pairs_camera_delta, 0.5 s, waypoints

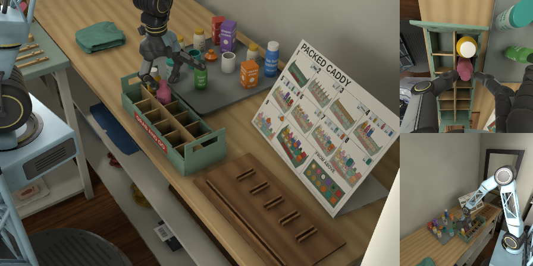R -112 -161 1464, 5 72 69, 83 -42 38, 33, tips 0 -30 175, 30 124 157, 0 27 178, -30 125 157. Base. Camera 1778, 0 -75 -67

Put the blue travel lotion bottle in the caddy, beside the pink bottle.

position x=+24 y=-39 z=-17 rotation rx=+0.0 ry=+0.2 rz=+0.1 grip=+6 thumb thumb_x=+0 thumb_y=-4 thumb_z=+0 index index_x=+0 index_y=+0 index_z=+0 middle middle_x=+0 middle_y=+5 middle_z=+0 ring ring_x=+0 ring_y=-1 ring_z=+0 | base forward=+0 left=+0 turn_left=+0.0
